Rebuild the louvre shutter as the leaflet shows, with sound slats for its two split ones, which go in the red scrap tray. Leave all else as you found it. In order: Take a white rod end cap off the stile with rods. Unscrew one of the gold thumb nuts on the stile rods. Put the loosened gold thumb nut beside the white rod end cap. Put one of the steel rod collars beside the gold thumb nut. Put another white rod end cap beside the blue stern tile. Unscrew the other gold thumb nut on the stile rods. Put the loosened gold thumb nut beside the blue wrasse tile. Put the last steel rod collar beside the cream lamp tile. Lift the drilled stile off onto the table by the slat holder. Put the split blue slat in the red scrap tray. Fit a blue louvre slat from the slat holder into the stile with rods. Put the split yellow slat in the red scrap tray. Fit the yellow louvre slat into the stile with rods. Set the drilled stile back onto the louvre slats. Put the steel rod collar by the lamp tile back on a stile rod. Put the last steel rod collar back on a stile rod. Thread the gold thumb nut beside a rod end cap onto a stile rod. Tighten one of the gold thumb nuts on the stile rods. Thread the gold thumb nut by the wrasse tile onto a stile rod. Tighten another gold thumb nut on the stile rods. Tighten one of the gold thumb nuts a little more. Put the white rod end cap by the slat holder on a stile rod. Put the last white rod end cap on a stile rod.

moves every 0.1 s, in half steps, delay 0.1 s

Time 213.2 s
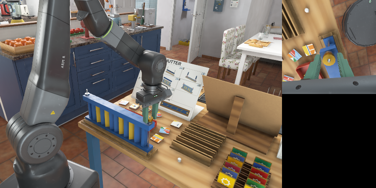C527 R511615422499600500439499421034e455490391

R498498499501382498500
R498498499500382500500
R498500499500382500500
R500500500500392500500
R498498499500432500500
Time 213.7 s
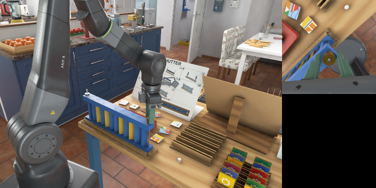C527 R511615422500600500543500410034e455490391

hold
hold
hold
R500500500500500500466
hold
hold
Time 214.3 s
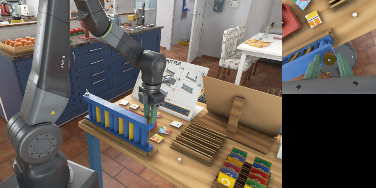C527 R512615422500600500552500415034e455490391

hold
hold
hold
R498498499500528500500
R498498499500574500500
R498498499500606500500
